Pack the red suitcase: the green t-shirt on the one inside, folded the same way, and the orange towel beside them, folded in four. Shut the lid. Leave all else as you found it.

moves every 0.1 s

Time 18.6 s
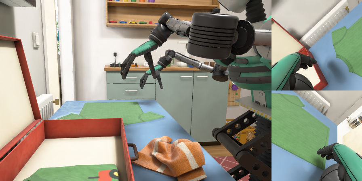C510 R523547558499600500400499499096t515488623i521606624m504606625r487607622l472604602e627525563 L503521451500600500600500500096t515512623i521394624m504394625r487393622l472396602e541490368

hold
L502497489500501500500
L505493471500502499500
L507489457500502498500
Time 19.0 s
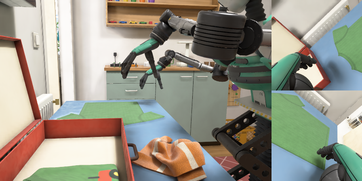C510 R523547558500600500400500499096t515488623i521606624m504606625r487607622l472604602e627525563 L505520444501600500600499498096t515512623i521394624m504394625r487393622l472396602e542490363

L508488452500503498500
L508488453499503498500
L508489454499503497500e526496461
L507488455499503497500
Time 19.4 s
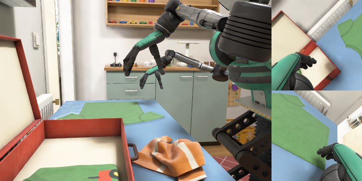C510 R523547558499600500400499499096t515488623i521606624m504606625r487607622l472604602e627525563 L508515426504600499600496494096t515512623i521394624m504394625r487393622l472396602e551490347

L507488454500503497500
L508488453500503498500
L508488453500503498500
L508488454499503498500
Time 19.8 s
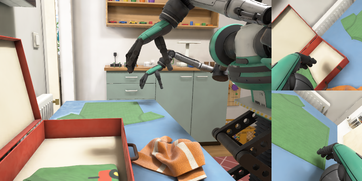C510 R523547558499600500400499499096t515488623i521606624m504606625r487607622l472604602e627525563 L511510407507600499599493490096t515512623i521394624m504394625r487393622l472396602e565490333

L507488454499503498500
L507489454499503497500
L508489454500503497500
L508489454500503498500
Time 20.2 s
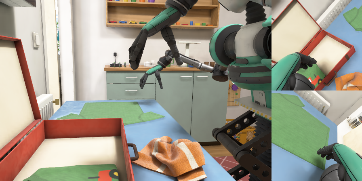C510 R523547558499600500400499499096t515488623i521606624m504606625r487607622l472604602e627525563 L514507391510600498599490486096t515512623i521394624m504394625r487393622l472396602e579489325

L508488454500503498500
L508488454499503498500
L507488454499503498500
L507489454499503498500
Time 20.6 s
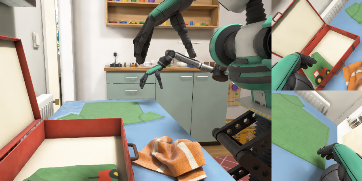C510 R523547558499600500400499499096t515488623i521606624m504606625r487607622l472604602e627525563 L517501371512599497597488481096t515512623i521394624m504394625r487393622l472396602e593488320

L508489454500503497500
L508489454500503497500
L508488454499503498500
L508488454499503498500
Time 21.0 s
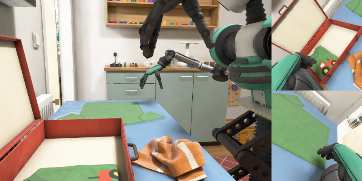C510 R523547558499600500400499499096t515488623i521606624m504606625r487607622l472604602e627525563 L520498354515599497596485478096t515512623i521394624m504394625r487393622l472396602e603487318

L508488454499503498500
L506492465
L503496482
hold
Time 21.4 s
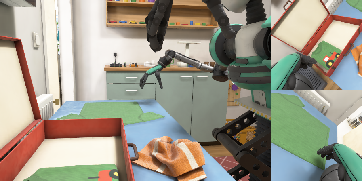C510 R523547558499600501400499499096t515488623i521606624m504606625r487607622l472604602e627525563 L522494340516599496595483475096t515512623i521394624m504394625r487393622l472396602e606486318

hold
hold
hold
hold
B500496501
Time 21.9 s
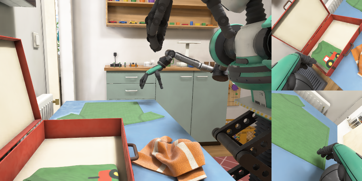C510 R523547558499600501400499499096t515488623i521606624m504606625r487607622l472604602e627525563 L522494341516599495595483475096t515512623i521394624m504394625r487393622l472396602e606486318

B499489502
B498481503
B497473504
L501498503500500500500 B496466505
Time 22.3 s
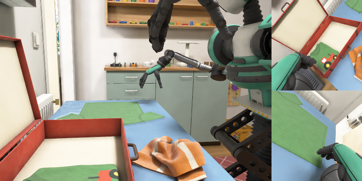C510 R523547565499600501400499498096t515488623i521606624m504606625r487607622l472604602e627525570 L524494348516599496596483476096t515512623i521394624m504394625r487393622l472396602e608486324

L500499502 B496459506
B495454507
B495448508
R500500501 B494444509
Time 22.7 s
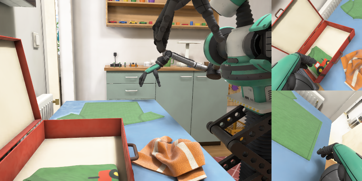C510 R522547582499600501400500496096t515488623i521606624m504606625r487607622l472604602e627525588 L528494365517599496596483478096t515512623i521394624m504394625r487393622l472396602e612486342

B494440510
B494438510
B494436510
B494435510
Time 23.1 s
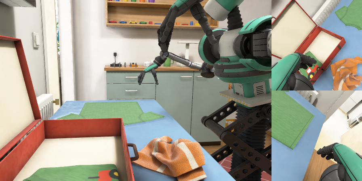C510 R521547604499600500400499494096t515488623i521606624m504606625r487607622l472604602e625525612 L532494387517599497597483481096t515512623i521394624m504394625r487393622l472396602e617486366

B493435511
B493436511
B494438510
B494441509
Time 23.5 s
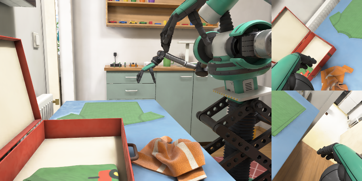C510 R518547626499600500400499491096t515488623i521606624m504606625r487607622l472604602e622525638 L536494410517599497597483484096t515512623i521394624m504394625r487393622l472396602e621486391

B493446508
B492451507
B493457506
B493463506
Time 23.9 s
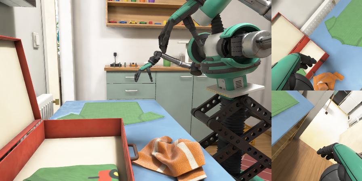C510 R515547643500600500401500489096t515488623i521606624m504606625r487607622l472604602e620526657 L537494427517598497597482486096t515512623i521394624m504394625r487393622l472396602e625486412

B495470505
B497476504
B499484503
B499491502
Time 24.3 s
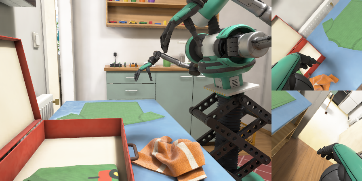C510 R515547651500600500401500488096t515488623i521606624m504606625r487607622l472604602e621527667 L539494435517598497598483487096t515512623i521394624m504394625r487393622l472396602e629486422

hold
hold
hold
hold
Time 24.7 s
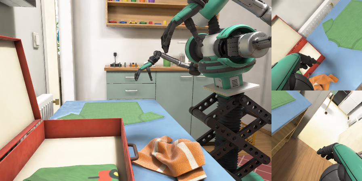C510 R515547651500600501401500488096t515488623i521606624m504606625r487607622l472604602e621527667 L540494435517599498598483487096t515512623i521394624m504394625r487393622l472396602e630485423

hold
R500501494500500500500t500504501i500497501m500496500r500496500l500497502 L501507507500499501500t500497501i500503501m500504500r500504500l500503502
R499502486t500509501i500491501m500491500r500491500l500493504 L499514513t500491501i500509501m500510500r500510500l500507504
R497503479t500510501i500489501m500488500r500488500l500491504 L498519519500498501500t500488501i500511501m500512500r500512500l500509504
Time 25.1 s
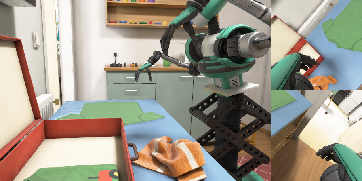C510 R514547648500600501401500488090t515495624i521599626m504600625r488600622l472599605e620527668 L539497438516599498598483488090t515506625i521401626m504401625r488400622l472400605e631485423

R496504476t500512500i500488500m500488500r500488500l501491504 L497520521500498502500t500488500i500512500m500512500r500512500l501509504
R495504474t500512500i500489500m500488500r500488500l501492503 L496523524500497502500t500489500i500511500m500512500r500512500l501508503
R495504471t500512500i500489500m500488500r500488500l500491502 L496525525500497502500t500488500i500511500m500512500r500512500l500509502
R494504468t500513500i500489500m500488500r500488500l500491501 L496528528500497503500t500487500i500511500m500512500r500512500l500509501
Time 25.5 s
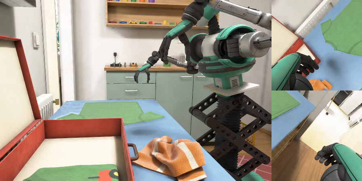C510 R512549637500600501401500488060t515509624i521584626m504584625r488584622l473587609e616524670 L537506448514599498599486492060t515491624i521416626m504416625r488416622l473413609e633485423

R493505467t500505500i500499500m500499500r500495500 L495529529500496503500t500496500i500501500m500501500r500505500
R494505465t501517498i500493499m500497499r500496500l500495500e465471514 L495531531500496503500t501483498i500507499m500504499r500504500l500506500
R494505464t500501500i500496500m500496500r500497500l500496500 L494531532501496503500t500498500i500504500m500504500r500503500
R495505466t500501500m500495500 L495530531501497503500t500501500i500501500m500502500
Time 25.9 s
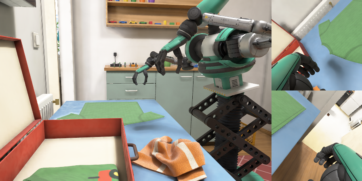C510 R508551622500600501401500488044t515519624i521577625m504579625r488578622l472580609e606517673 L534519461511599499599489497043t516480624i521422625m504422625r488422622l473420609e632486423

R497504468499499500500t500503500i500497500m500499500e460460509 L496527528500497503500t500489498i500508499m500505499r500501500
R499504475499500500500t500499500i500499500m500499500l500499500e464471503 L497524525500497502500t500501500i500501500m500501500
R499504481500501500500e468479500 L497522523500497502500
R498504483i500501500e471496495 L497520520500498502500
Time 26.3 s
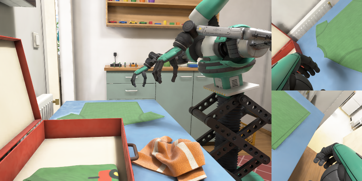C510 R505552611500600501401501489044t515518624i521576625m504577625r488577622l472579609e595507675 L532528471508600499600492501043t515481624i521424625m504423625r488423622l473420609e626488422

R497503481500499501500e475525487 L497520519500498502500
R495503473499499501500e473555476 L497523523500497502500
R494505466 L495527529500497503500
R492505463 L494530532500497503500
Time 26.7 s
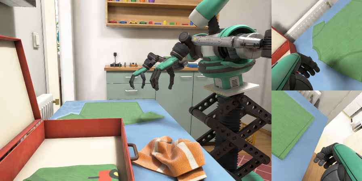C510 R503554600500600501401500488045t515517624i521577625m504577625r488577622l472579609e586517670 L530538481505600499600495504045t515483624i521423625m504423625r488422622l473420609e618492422

R492504464 L494531531500497503500
R493504467 L496529529500496502500
R494505470 L496527528500496502500e463522509
R495504472 L496524526500497502500
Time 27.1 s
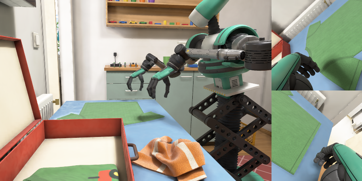C510 R499555587500600501401500488045t515517624i521577625m504577625r488577622l472579609e576530658 L527549492503600500599497510045t515483624i521423625m504423625r488422622l473420609e606500424

R495504474 L496522524500498502500
R496504478 L498520520500498502500
R497503481 L498518517500498502500
R499502488 L499512511
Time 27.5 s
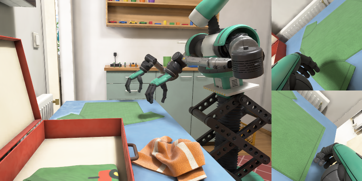C510 R497557578500600501401500488045t515517624i521577625m504577625r488577622l472579609e570535650 L526556500500600500599500512045t515483624i521423625m504423625r488422622l473420609e597506428

hold
hold
hold
hold
hold
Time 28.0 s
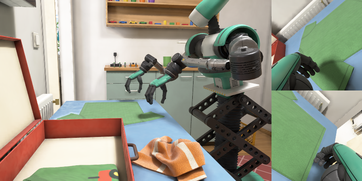C510 R497557578500600500401500488045t515517624i521577625m504577625r488577622l472579609e570535649 L525557501500600500599500512045t515483624i521423625m504423625r488422622l473420609e596508429

R502501500 L502501500
hold
R502501501
hold
hold
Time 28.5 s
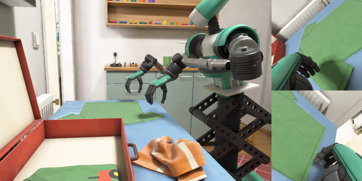C510 R497557578500600500401500488045t515517624i521577625m504577625r488577622l472579609e570535649 L526557501500600500599500512045t515483624i521423625m504423625r488422622l473420609e596508429

hold
R501505500t500504500i500496500m500496500r500495500l500495500 L504505500t500496500i500505500m500504500r500505500l500505500
R500510499t500505500i500495500m500495500 L506509501m500505500l500506500
R500514499m500495500l500496500 L507514502t500496500m500505500r500505500
R499516499t500507499i500496499m500498499 L506516503t500496500i500502500m500501500r500502500
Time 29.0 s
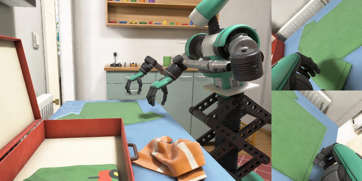C510 R497560577500600500401500488036t515521624i521572625m504572625r488573622l472575609e570536649 L527560501500600500599500512037t515479624i521428625m504428625r488427622l472426609e597509429

R499519499t499500500i500499500m500499500r500499500 L506519502t500489498i500506499m500502499
R500520500t500505500i500497500m500498500 L505520502t500499500i500501500m500501500
R501519500t501511498i500493499m500496500 L504520501i500499500
R501518501t500498500i500501500m500500501 L502519500m500500501
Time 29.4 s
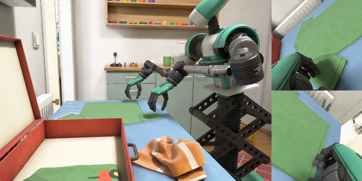C510 R496567577500600500401500488026t515528624i521568625m504570625r488572622l472574609e572538648 L529567502500600500599500512031t515475624i521430625m504429625r488428622l472426609e597511429

R501516500 L502517499
R501512500m500502500 L501513500
R501507500 L501508501
R501503501 L501503500
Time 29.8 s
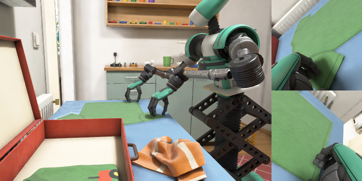C510 R496572577500600500401500488033t515523624i521571625m504571625r488572622l472574609e574539648 L529572502500600500599500512033t515477624i521429625m504429626r488428622l472426609e598513430

hold
hold
hold
R502503501 L501503500
R502505501 L501505500
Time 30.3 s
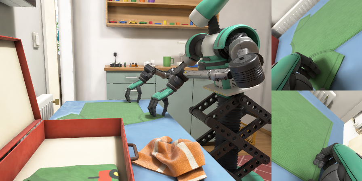C510 R496573577500600500401500488034t515522624i521571625m504571625r488572622l472574609e574539648 L528573502500600500599500512033t515477624i521429625m504429626r488428622l472426609e598513430

R501505500
L502503501
Rm500501501
L501502500
Ri500501501
R502503501500499499500m500502501
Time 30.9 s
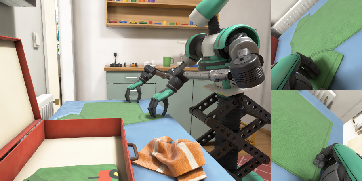C510 R496573577499600500401499488033t515522624i521570625m504570625r488572622l472574609e574539648 L529573502500600500599500512033t515477624i521429625m504429625r488428622l472426609e598514430

R501504501t500504501i500496501m500496501r500495500l500495500 L500502500t500496500i500504500m500505500r500505500l500505500
R500504500i500495500 L499503500
R499504500t500505500i500494500m500495500r500495500l500495500 L498504500t500496500i500504500m500505500r500505500l500505500
R499504500t500506500i500493500m500495500r500495500l500495500 L498504500t500496500i500504500m500505500r500505500l500505500
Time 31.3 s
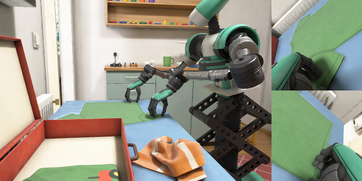C510 R495573577499600500401499487026t515526625i521567626m504566625r488567622l472569609e574539648 L528573502500600500599500512026t515474624i521433625m504434625r488433622l472431609e597514430

R499504500t500506500i500494500m500495500r500495500l500495500 L498503500i500504500m500505500r500505500l500505500
R499504500t500505500i500493500m500495500r500495500l500495500 L498503500t500496500i500504500m500505500r500505500l500505500e492500503
R499504500t500505500i500493500m500495500r500495500l500495500 L498503500t500496500i500504500m500505500r500505500l500505500
R498504500t500506499i500493499m500495500r500495500l500495500 L498503499t500496500i500504500m500505500r500505500l500505500
